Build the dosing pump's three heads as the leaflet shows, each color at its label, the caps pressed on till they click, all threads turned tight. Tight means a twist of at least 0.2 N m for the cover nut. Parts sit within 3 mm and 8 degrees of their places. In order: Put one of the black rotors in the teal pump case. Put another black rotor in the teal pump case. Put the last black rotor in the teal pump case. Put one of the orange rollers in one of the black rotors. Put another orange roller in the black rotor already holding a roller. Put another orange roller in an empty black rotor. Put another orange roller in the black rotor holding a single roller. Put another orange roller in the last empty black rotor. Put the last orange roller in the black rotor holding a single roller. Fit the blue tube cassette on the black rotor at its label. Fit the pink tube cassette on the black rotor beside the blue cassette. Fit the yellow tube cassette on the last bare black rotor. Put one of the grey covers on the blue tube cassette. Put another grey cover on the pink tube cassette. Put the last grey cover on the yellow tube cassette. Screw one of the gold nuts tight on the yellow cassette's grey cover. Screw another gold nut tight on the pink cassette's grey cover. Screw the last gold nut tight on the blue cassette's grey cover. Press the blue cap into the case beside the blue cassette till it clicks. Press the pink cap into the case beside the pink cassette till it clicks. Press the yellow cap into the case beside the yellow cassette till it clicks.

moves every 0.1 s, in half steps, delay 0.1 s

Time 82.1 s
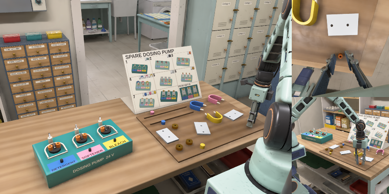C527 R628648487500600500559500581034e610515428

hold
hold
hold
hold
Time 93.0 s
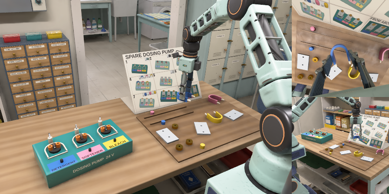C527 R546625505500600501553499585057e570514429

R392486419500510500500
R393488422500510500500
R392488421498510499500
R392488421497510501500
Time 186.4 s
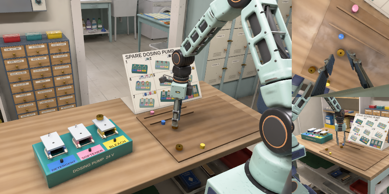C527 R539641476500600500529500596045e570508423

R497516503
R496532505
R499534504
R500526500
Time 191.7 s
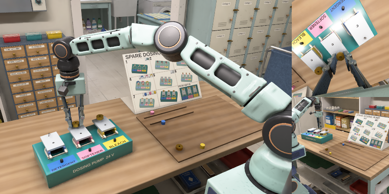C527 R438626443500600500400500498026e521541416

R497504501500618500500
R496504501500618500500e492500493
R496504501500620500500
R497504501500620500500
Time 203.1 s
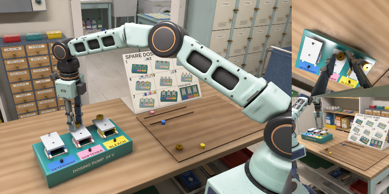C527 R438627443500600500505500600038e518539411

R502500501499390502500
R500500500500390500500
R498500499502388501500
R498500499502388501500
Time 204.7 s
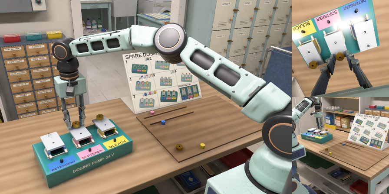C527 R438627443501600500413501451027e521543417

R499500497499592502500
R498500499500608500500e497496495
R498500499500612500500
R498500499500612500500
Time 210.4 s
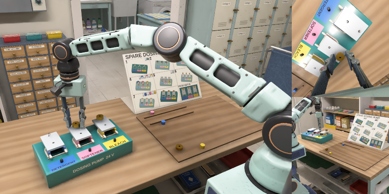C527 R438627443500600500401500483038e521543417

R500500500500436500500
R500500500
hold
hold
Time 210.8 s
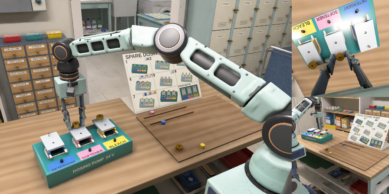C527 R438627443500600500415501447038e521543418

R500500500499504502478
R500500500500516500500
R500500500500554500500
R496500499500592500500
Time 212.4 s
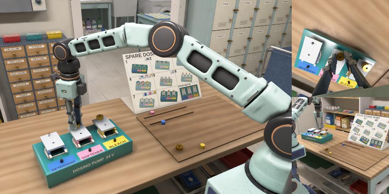C527 R438627443500600500544500590026e518538409

R499502502498610499500
R499502502500612500500
R501502503501612498500e494500492
R501502503501612498500
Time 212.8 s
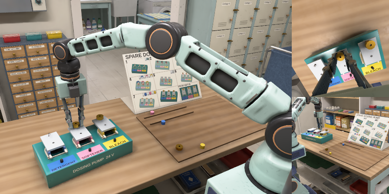C527 R438627443500600500596500527026e516538406

R501502503501612498500
R502502501501612498500
R502502501501610498500
R502502501499610497500
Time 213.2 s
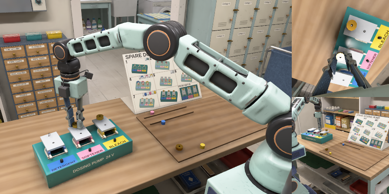C527 R438627443500600500584500446026e515537403

R502502501499612497500
R502502501501612498500
R500502500501612498500
R500502500501602498500
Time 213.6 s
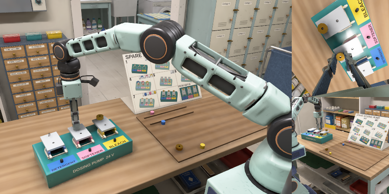C527 R438627443500600500517500401026e513537400

R500502500500566500500
hold
hold
hold
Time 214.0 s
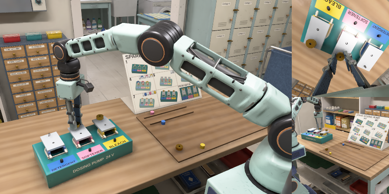C527 R438627443500600500477500403026e512538398

R500502500500494500512
R500502500500484500500
R500502500500446500500
R500500500500408500500
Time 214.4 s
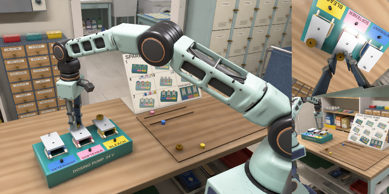C527 R438628443500600500487500401037e512538399

R499498502500390500500
R498498499500386500500
R500500500500388500500
R500500500500388500500
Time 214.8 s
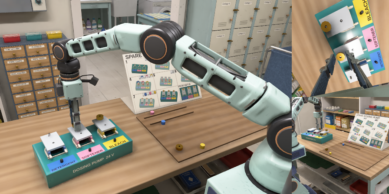C527 R438627443500600500564500423038e514538402

R500500500499388502500
R498500499499386502500
R500500500500388500500
R500500500500386500500
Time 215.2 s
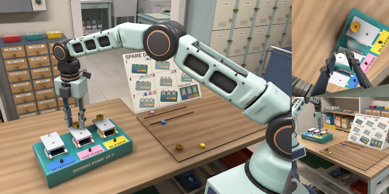C527 R438627443500600500600500496038e516538406

R500500500500386500500
R500500500500388500500
R499500497500390500500
R501500498500388500500
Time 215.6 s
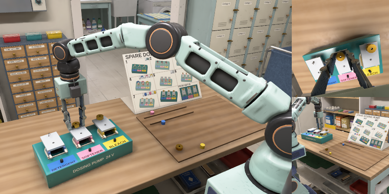C527 R438628443500600500569500573038e517538409

R501498498500386500500
R500500500500388500500
R500500500499388502500e509508522
R500500500499386502500
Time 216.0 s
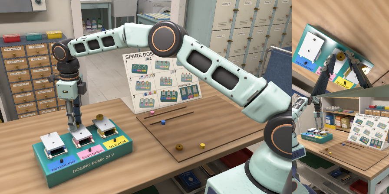C527 R438627443500600500491500600038e519539412

R501500503500388500500
R500500500500386500500
R498500499500388500500
R500500500500396500500
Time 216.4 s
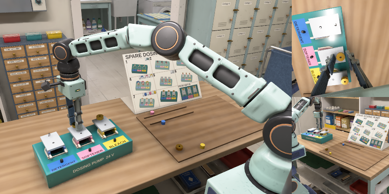C527 R438627443500600500419500558038e520541415

R500500500500436500500
R500500500500476500500
R500500500
hold
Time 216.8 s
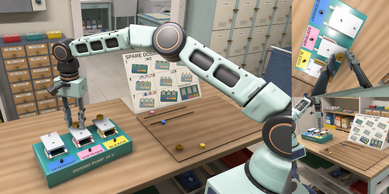C527 R438627443500600500402500522038e520542416

R500500500500502500478
hold
R500500500
hold
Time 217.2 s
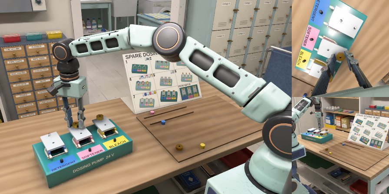C527 R438627443501600500403501523026e520542416

hold
hold
hold
hold
R498500499500550500500
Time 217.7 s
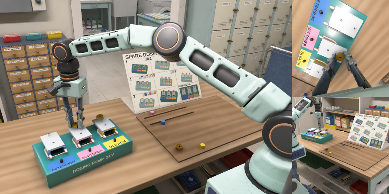C527 R438627443501600500403501523026e520542416

R498500499500600500500
R498502499500616500500
R497502501500618500500
R497502501500620500500
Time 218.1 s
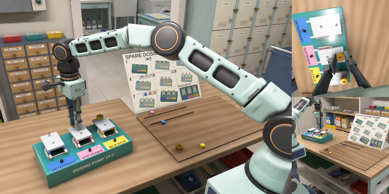C527 R438627443500600500449500586026e519540413

R497502501500620500500
R499502502501618498500
R499502502501620498500
R499502502500618500500e494498494
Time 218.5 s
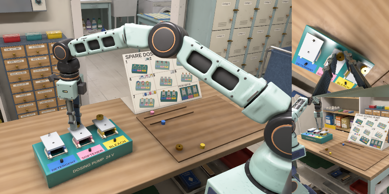C527 R438627443500600500536500593026e517539410

R499502502500618500500
R499502502500620500500
R499502502500618500500
R499502502501620498500
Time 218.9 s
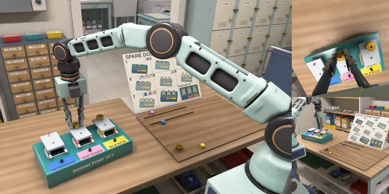C527 R438627443500600500595500531026e516538407

R501502503501616498500
R501502503500592500500
R501502503500568500500
R499502502500554500500
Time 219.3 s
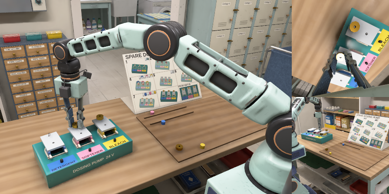C527 R438627443500600500593500463026e515537404

R499502502500554500500
R499502502500554500500
R501502503500554500500
R499502502500556500500
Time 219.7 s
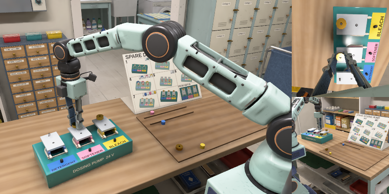C527 R439627443500600500573500431027e514537403

R500502500501552498500
R499502502501532498500
R499502502500514500500
hold
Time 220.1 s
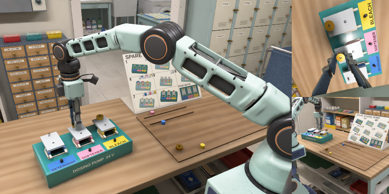C527 R439628443500600500554500416028e514538402

hold
R499500502500500500512
hold
hold
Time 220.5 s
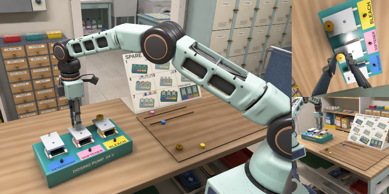C527 R438627443500600500553500415034e514538402

hold
hold
hold
R503474499500496500500
R511446499500490500506
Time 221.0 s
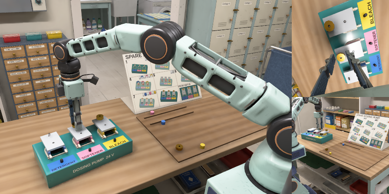C527 R439626443500600500554500416040e514537402

R547438499500476500500
R587450498500462500500
R613474496500452500500
R625496494500446500500
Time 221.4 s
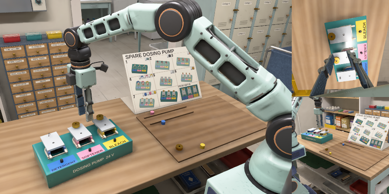C527 R455615443499600500574501433046e527518400

R628514495498442499500
R630518495499438497500e585438505
R628518495499434497500
R627518494499432497500
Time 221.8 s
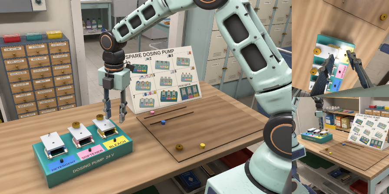C527 R483619442499600500596501473046e545503400

R628518495501432498500
R627518494501432498500
R624518495499434497500
R626520496499436497500
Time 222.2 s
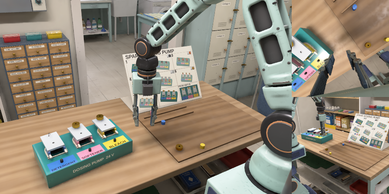C527 R510623441499600501597501523046e561495398

R623530497499438497500
R615542497499440497500
R587556498499446497500
R560564497500454500500
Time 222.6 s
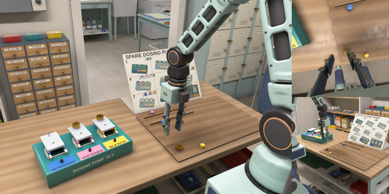C527 R534632441499600500578500563046e571493400

R534558499500466500500
R515544499501478498500
R503524499
hold
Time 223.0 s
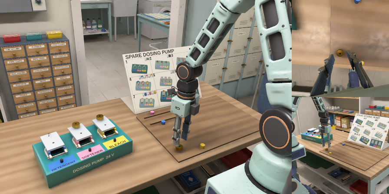C527 R539642441500600500565500576046e570497406

R500498500500500500500
hold
hold
R500516500
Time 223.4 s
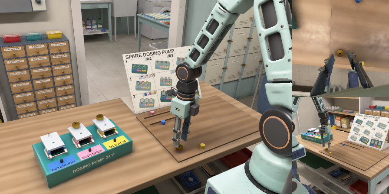C527 R539641441500600500565500576046e570496406

R500532500500498500500
R500534500
R498526499
hold
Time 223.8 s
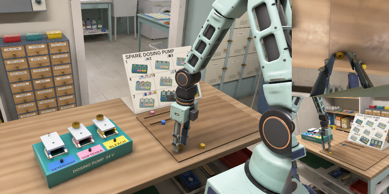C527 R539648441500600500564500577046e567500411

R500504500
hold
R500500500500500500471
hold
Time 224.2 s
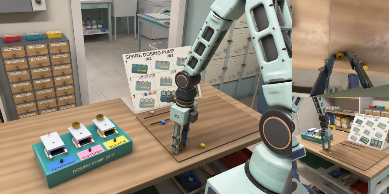C527 R539648441500600500564500577045e567500411

hold
hold
hold
hold
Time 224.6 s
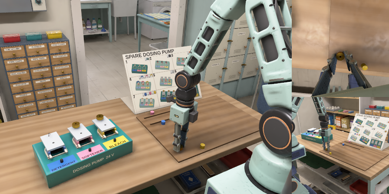C527 R539648441500600500564500577028e567500411

hold
hold
R500480500
R498456499500498500500
R489432501500480500500
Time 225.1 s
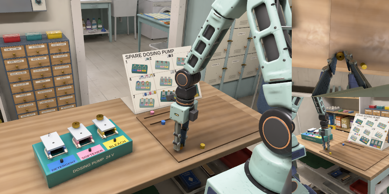C527 R539644441500600500564500577028e569498408

R475418500500458500500
R451420500500440500500
R429432499500430500500
R411450502498422499500
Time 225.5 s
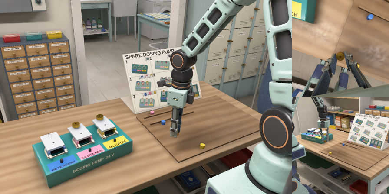C527 R529627440500600501528500596028e573493400

R403466501498416499500
R396478501500410500500
R394482500501408503500
R395482498499404502500
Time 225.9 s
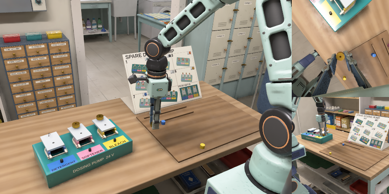C527 R507621440501600500462500593028e567497407

R397482499499402502500
R396482501501402503500
R394482500501402503500
R394482500499402502500
